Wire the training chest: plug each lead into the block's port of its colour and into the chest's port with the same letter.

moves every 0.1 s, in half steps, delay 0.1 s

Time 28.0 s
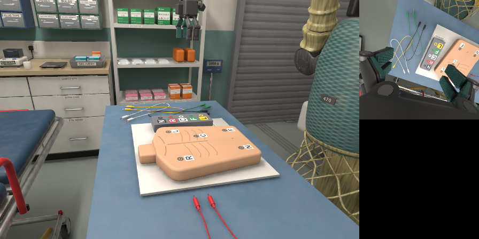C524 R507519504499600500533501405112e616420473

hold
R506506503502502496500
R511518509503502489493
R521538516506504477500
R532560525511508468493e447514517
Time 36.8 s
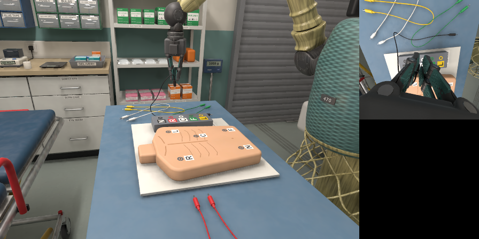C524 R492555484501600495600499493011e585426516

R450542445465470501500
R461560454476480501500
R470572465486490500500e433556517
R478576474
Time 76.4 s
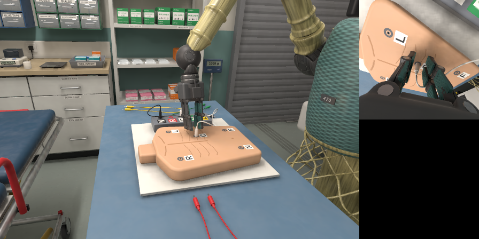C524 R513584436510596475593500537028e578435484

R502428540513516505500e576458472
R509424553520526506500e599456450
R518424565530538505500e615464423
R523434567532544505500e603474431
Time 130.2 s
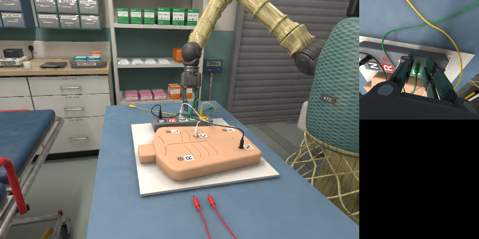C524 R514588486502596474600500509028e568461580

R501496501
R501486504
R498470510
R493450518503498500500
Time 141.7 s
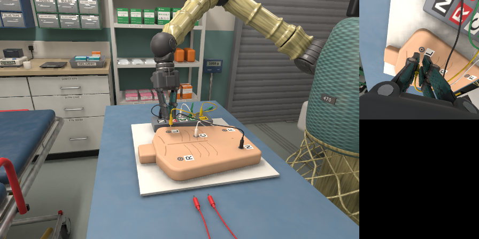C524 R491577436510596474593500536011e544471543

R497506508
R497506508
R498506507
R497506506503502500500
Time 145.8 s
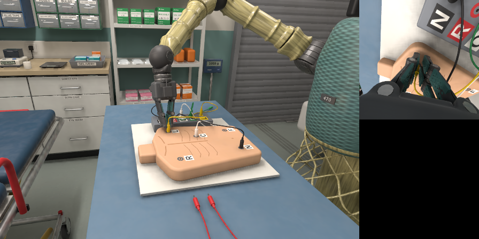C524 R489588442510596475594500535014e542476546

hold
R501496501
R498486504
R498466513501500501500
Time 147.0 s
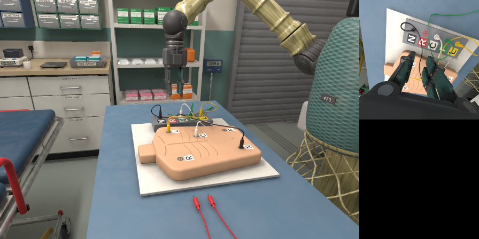C524 R498559465500600495598501517034e566447555

R566492606544542499500
R568506609544544497510
R573512613544546494500
R573514613544548491510
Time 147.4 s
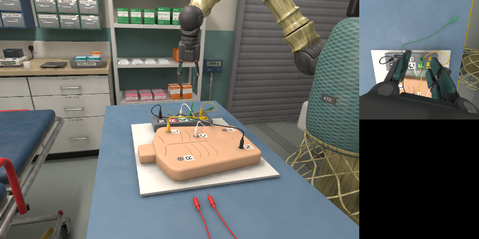C524 R513557488503597525599500487054e579434548

R573514613546548487500
R574512615544548483511e506486463
R574512612540548478500
R570514605536546477508e493494452
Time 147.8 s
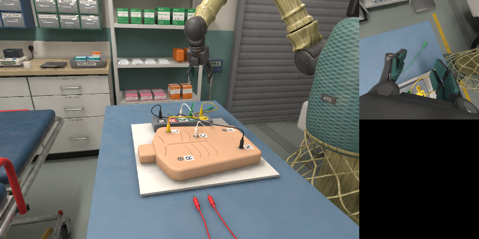C524 R528560513525584548588500453075e582430542

R562512593532540478500e493492426
R548506567524532482500e492494431
R533502543516520488503
R518502527509510492500e489504477
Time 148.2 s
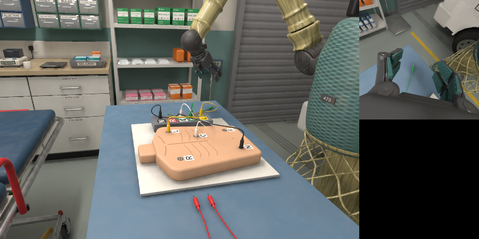C524 R540562530550569553572500431085e581429531

R507502513504504496500e495500474
R504500502e499498467
R504500499501502499500e502496465
Re501498472
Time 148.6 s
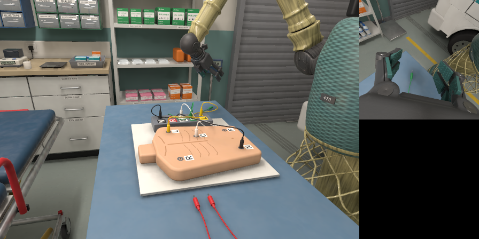C524 R542562533554566553570500429086e580428524

hold
hold
R500498500
hold
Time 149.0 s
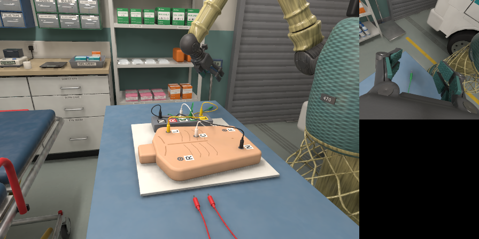C524 R542562533554566553569500428086e580428523

R499504499501500499495
R496516496504500496500
R490532493510500490487
R483552491516500485500
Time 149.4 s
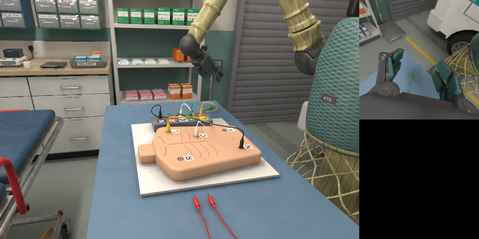C524 R541565533556563554569500428077e575432519

R479572487520500481481
R476584487520500478500e399598436
R480586488520500478486e405606444
R490582496517498483500e423598452
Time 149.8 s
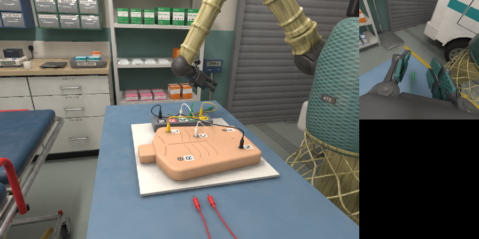C524 R536581530564545562569500428047e555452505

R500572500513498488500e443580463
R508552503507500493500
R511536506
R510524507
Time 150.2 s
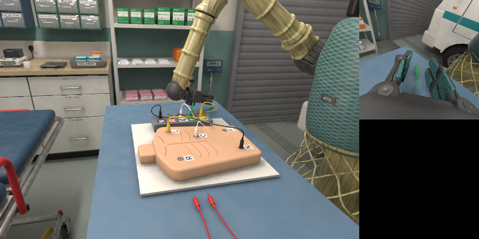C524 R537595530567534566570500428042e545465500

R506512503500500500497
R503504500
hold
hold
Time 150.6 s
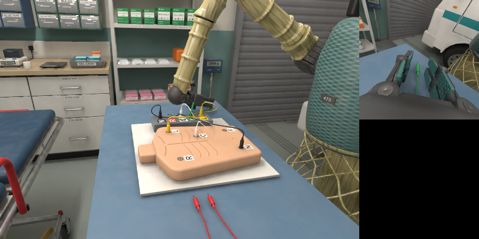C524 R538597531567534566570500428039e545466500

R500500500
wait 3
R503502500500500500491
R506504500
R507508502
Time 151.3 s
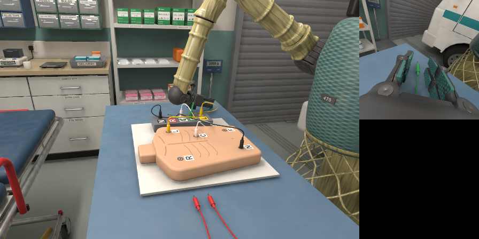C524 R538598531567534566570500428030e545467500

R507508502499502501500
R507508502
R506508503
R507508504
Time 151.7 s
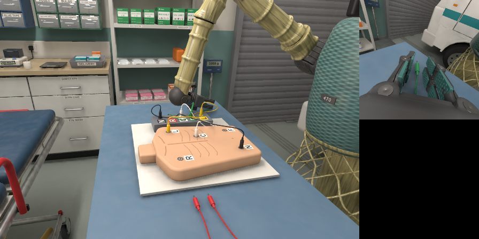C524 R539600532568535565569500428030e544467500

R507506504
R506506503
R506506503
R507506502
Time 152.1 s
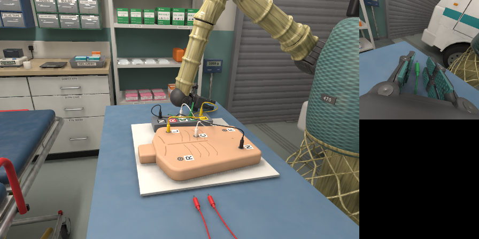C524 R541601533568535565569500428030e543468501

R507506502
R500500500
hold
hold
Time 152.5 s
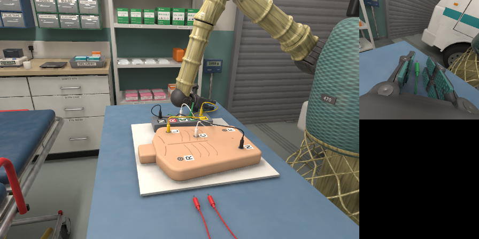C524 R541602533568535565569500428030e543468501

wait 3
R501500499500500500490
R501500499500500500490
R501500499500500500476
hold
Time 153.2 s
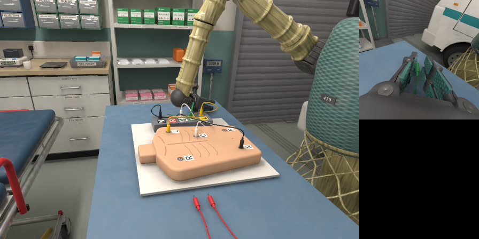C524 R541602533568535565569500428020e543468500

hold
hold
hold
hold
R500490500
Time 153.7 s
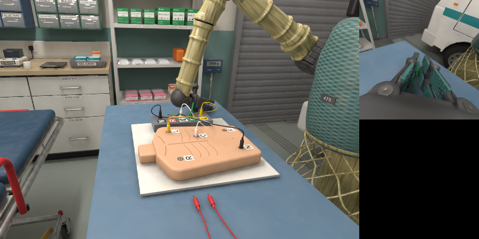C524 R541602533568535565569500428011e543468500

R500478500
R497458497497496503500
R495440491494492506500
R486420480488488511500
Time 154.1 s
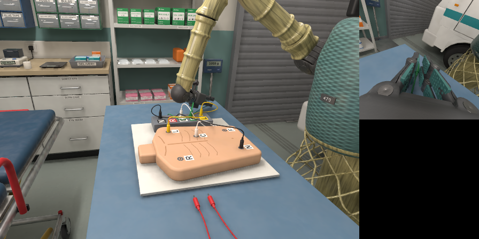C524 R540593532565538566571500430011e549460501

R478406468480480517500
R471400461471474522500e606384515
R466398455467470526500e617386529
R461398448463466525500e618398559
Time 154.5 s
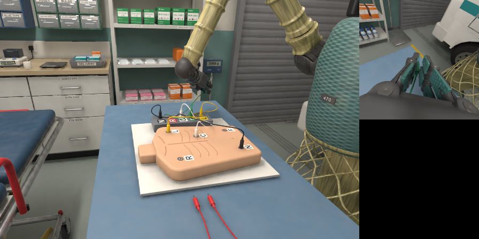C524 R534572524545560566583500444011e570436505

R462400445459464523500
R467412434456464520500
R475428419456464517500
R482450401454466513500
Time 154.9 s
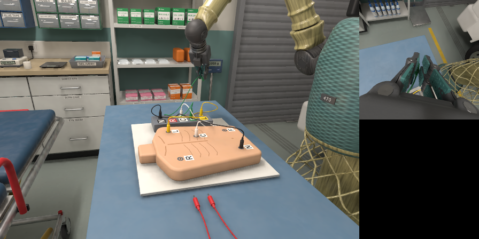C524 R527553509517584552595500469011e593421523

R488468387452466510500
R495482380450464509500
R505492378449464505500
R519504379450464500500e470536593
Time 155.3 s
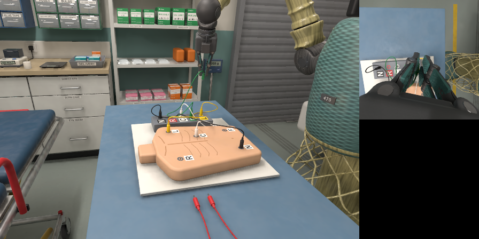C524 R526547484501598521600500496011e596421540

R533516385449464496500e456548592
R547530393449466493500e446558588
R559540399452466491500e432570582
R557552409456470489500e409594579
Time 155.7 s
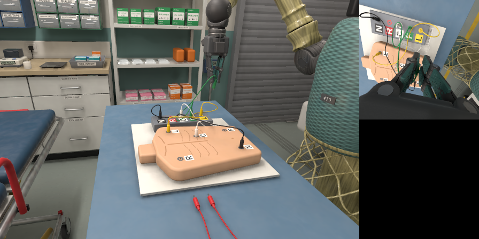C524 R536552460503599487597500523011e585432556

R548560423465476489500e400606563
R532568441478486491500e416582522
R519574454487492493500e435550482
R512572463e450530462
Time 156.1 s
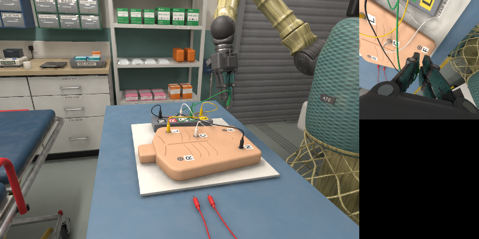C524 R543566446511595470593500536011e568448561

R505566473e460518458
R502550484e474510467
R502530493e486506480
R503512497499500501500e495502491
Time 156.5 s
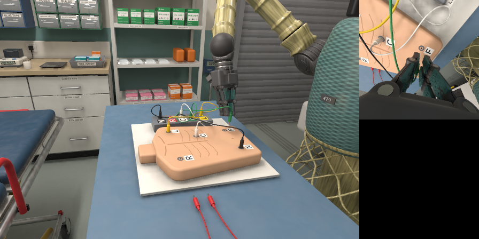C524 R544577442512595470593499536011e562451554

R501504499
hold
R501502499
hold
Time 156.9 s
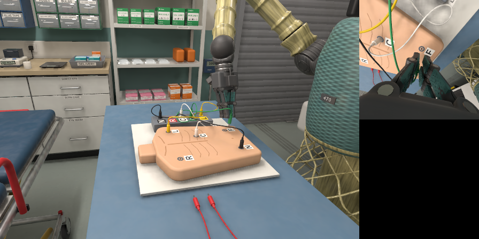C524 R544577442512594469593500536011e562451553

R501500499
hold
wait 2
R500500500
R500502503
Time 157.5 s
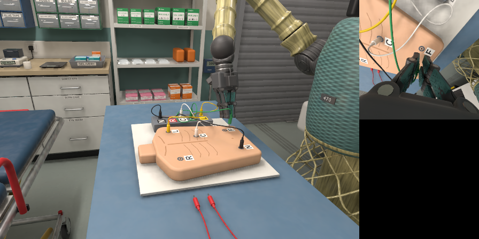C524 R544577442512594469593500536011e562451553

R498504507
R497506508
R497506508
R498506507
